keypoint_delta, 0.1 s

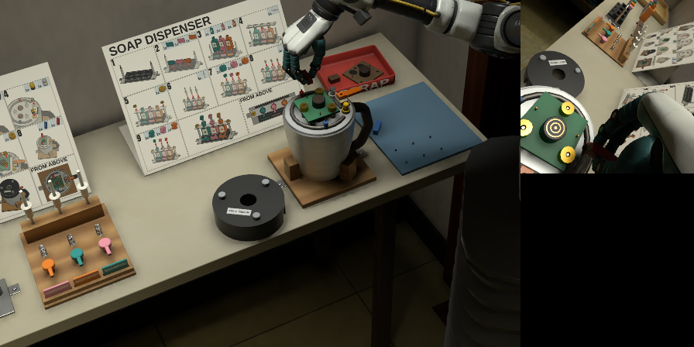R 12 1126 1438, 1 100 2, -91 1 -41, 7, tips 15 35 124, 24 58 125, 6 57 125, -10 42 56, -22 41 51. Base. Camera 2150, -5 70 71, 100 7 0

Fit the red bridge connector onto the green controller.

R493507484494500493507499499t502516494i498492497m499492496r500500500l501499501 B500500500
